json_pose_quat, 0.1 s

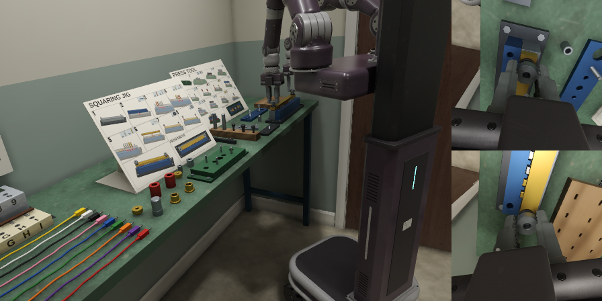R 559 -177 918, 0 1 -100, 59 81 0, 25. L 437 43 918, -1 -1 -100, 86 51 -2, 25. Base. Camera -694 924 1263, 82 -44 -37, -50 -86 -8
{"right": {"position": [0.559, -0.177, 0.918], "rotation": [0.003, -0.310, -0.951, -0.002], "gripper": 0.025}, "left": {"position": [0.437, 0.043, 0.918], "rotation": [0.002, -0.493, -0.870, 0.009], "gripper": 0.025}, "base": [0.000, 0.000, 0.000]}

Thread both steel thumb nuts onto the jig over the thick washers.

{"right": {"position": [0.559, -0.177, 0.915], "rotation": [0.004, -0.531, -0.847, 0.002], "gripper": 0.010}, "left": {"position": [0.438, 0.044, 0.916], "rotation": [0.000, -0.689, -0.725, 0.008], "gripper": 0.010}}
